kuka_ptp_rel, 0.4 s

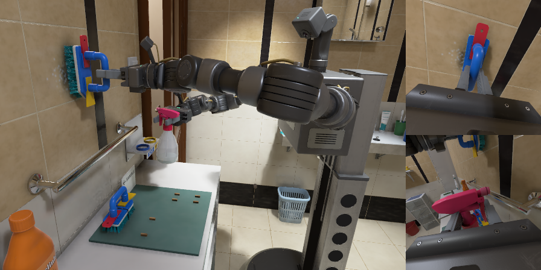R joints 68 20 -72 97 -12 -13 -109, 621 111 291, 44 90 -6, 90 -44 0, 45. L joints 115 57 -106 105 -14 -40 109, 729 341 484, 100 -9 0, -9 -100 1, 17. Torso joints 711. Base. Camera 415 1064 568, 5 -95 -32, -100 -7 3

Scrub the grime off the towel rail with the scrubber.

R: PTP_REL {A1 -9.43, A2 7.27, A3 -0.16, A4 5.66, A5 10.53, A6 -7.95, A7 -8.27}
R: GRIP(40.3)
L: PTP_REL {A1 -0.26, A2 0.02, A3 0.19, A4 -0.09, A5 0.10, A6 0.04, A7 -0.17}
L: GRIP(0.0)
